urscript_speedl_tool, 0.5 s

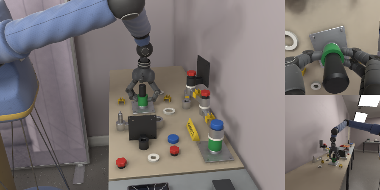R -21 668 1312, -7 100 1, -98 -7 20, 40, tips 0 -34 160, 15 29 161, -15 29 161. Base. Camera 712, -1 44 90, 100 3 0

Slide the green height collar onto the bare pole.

speedl(in_tool([-0.001, 0.001, 0.002, 0.00, 0.00, 0.00]), a=5)
rq_move(182)
set_thumb([0.000, -0.044, 0.016])
set_index([0.000, 0.038, 0.016])
set_middle([0.000, 0.038, 0.016])
set_base([0.000, 0.000, 0.000])
